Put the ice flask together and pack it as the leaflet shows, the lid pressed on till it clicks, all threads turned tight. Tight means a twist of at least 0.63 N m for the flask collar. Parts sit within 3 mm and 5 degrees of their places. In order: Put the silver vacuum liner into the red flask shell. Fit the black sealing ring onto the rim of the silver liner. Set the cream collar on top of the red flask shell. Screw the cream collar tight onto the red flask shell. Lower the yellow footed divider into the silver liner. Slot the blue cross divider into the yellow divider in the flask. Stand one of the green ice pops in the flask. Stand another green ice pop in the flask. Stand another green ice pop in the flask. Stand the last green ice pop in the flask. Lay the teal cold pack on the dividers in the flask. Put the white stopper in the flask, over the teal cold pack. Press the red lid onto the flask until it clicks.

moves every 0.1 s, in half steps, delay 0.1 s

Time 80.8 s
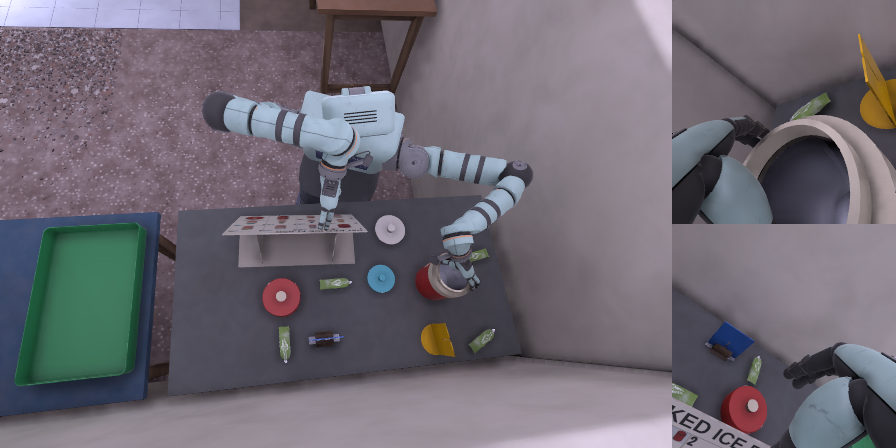C570 R520698330500600500478500402081t513490603i518589604m503590605e455665377 L624749298498600499423499564080t512530590i518394593m503394595e661705366

Li500504503m500505504
Li500504503m500505503
L500506502i500501501m500505504
L498512502m500506504
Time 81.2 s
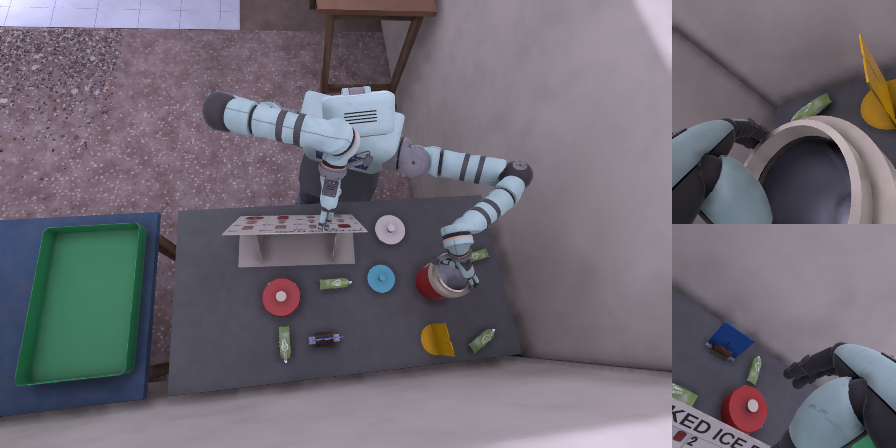C570 R520698330500600500478500402081t513490603i518589604m503590605e455665377 L624749298499600499423500564080t513531589i518396595m503397597e661705366

L498514502
L500518500i500501500m500507504
L500520500m500508504
L500520500504500502500
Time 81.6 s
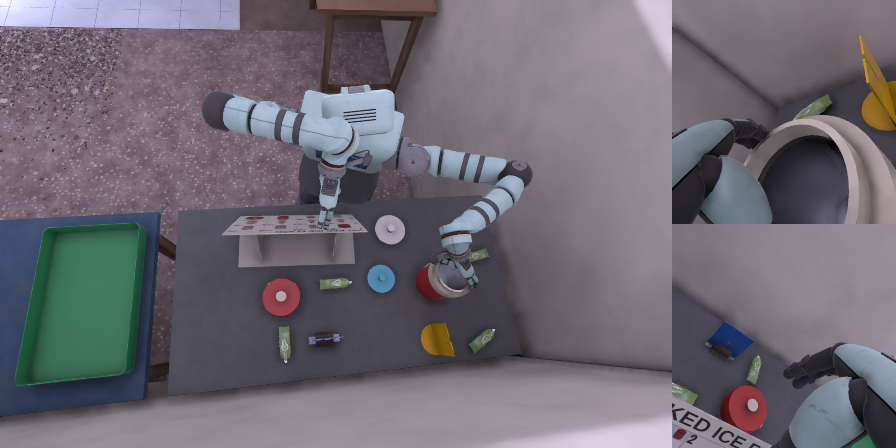C570 R519698331500600500478500402081t513490603i518589604m503590605e455665377 L624749298500600498423501564080t513531589i518395594m503396598e661705366

hold
L502522500i500501500
hold
Li500500501
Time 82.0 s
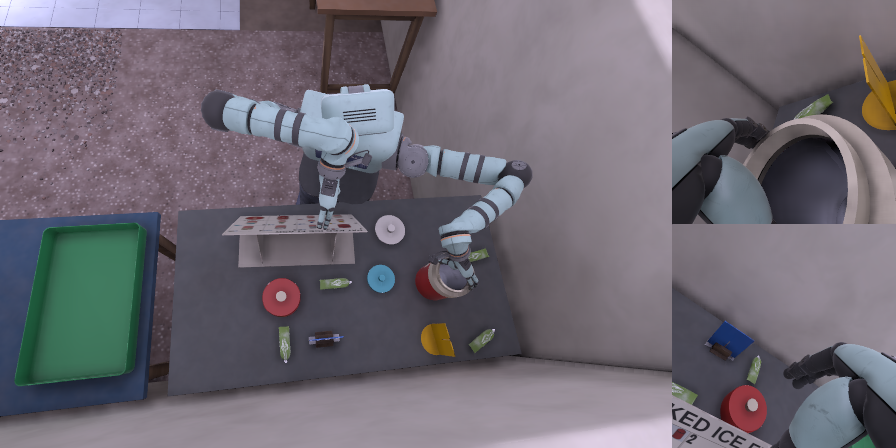C570 R519698331500600500478500402081t513490603i518589604m503590605e455665377 L624749298500600498423502564080t513531589i518395594m504396598e661705365

L500520498503506504500t500495504i500503502m500506502
L500522500505538505500
L502522500506574503500
L502520500504590502500
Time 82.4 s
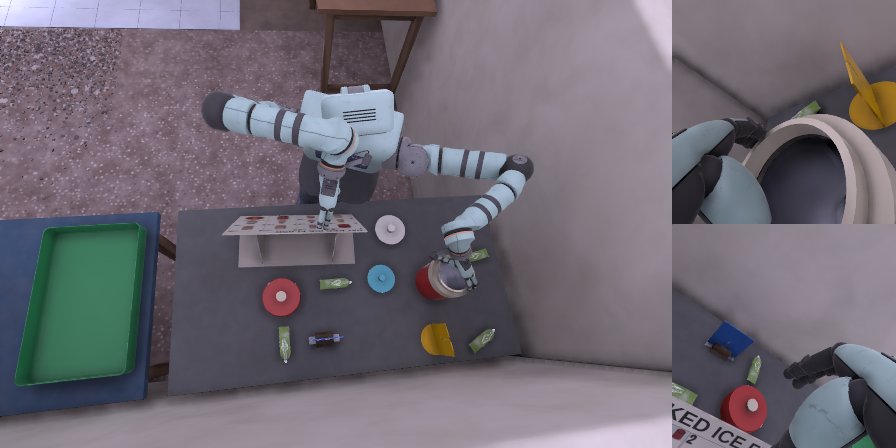C570 R519698331500600500478500402081t513490603i518589604m503590605e455665377 L624749299500600500444500583080t513530590i518395594m502395596e661700374

L502520498503592504500
L502520498504592502500
L504520499502592502500
L504520497504592502500
